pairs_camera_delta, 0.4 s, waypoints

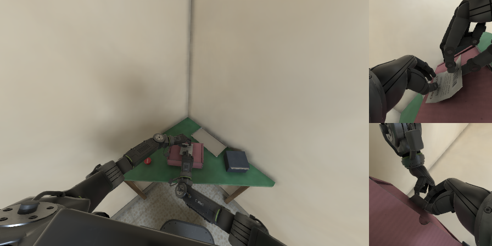R 8 188 734, 9 -26 96, 6 -96 -27, 3, tips 14 32 104, 20 49 105, 5 47 105, -9 36 47, -18 35 43. L 19 140 787, 48 47 74, -82 54 18, 12, tips 13 -28 104, 20 -52 105, 5 -52 105, -8 -34 56, -18 -33 50. Base. Camera 771, 0 -68 -73

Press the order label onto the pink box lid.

R: position x=+0 y=+0 z=+0 rotation rx=-0.1 ry=-0.2 rz=+0.0 grip=+30 thumb thumb_x=-2 thumb_y=-19 thumb_z=-1 index index_x=+0 index_y=+10 index_z=+0 middle middle_x=+0 middle_y=+11 middle_z=+0 ring ring_x=+0 ring_y=-2 ring_z=+6 little little_x=+1 little_y=-2 little_z=+6 | L: position x=-2 y=+3 z=+3 rotation rx=+0.1 ry=-0.1 rz=+0.6 grip=+18 thumb thumb_x=-2 thumb_y=+18 thumb_z=+2 index index_x=+0 index_y=+0 index_z=+0 middle middle_x=+0 middle_y=-1 middle_z=+0 ring ring_x=+0 ring_y=+0 ring_z=+0 little little_x=+0 little_y=+0 little_z=-1 | base forward=+0 left=+1 turn_left=+0.1
